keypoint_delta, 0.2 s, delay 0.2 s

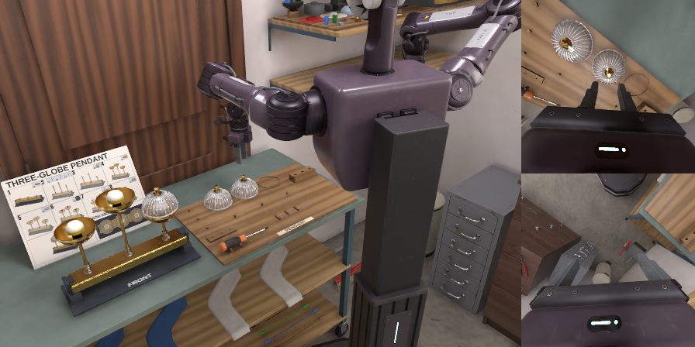R 522 567 1476, 5 100 -5, -97 6 22, 110. L -106 764 1479, 0 100 0, 40 0 92, 36. Base. Camera 933, -2 49 87, 100 4 0

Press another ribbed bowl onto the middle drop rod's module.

R502503505500499499500499499 L502502504500499500500499500 B500500500
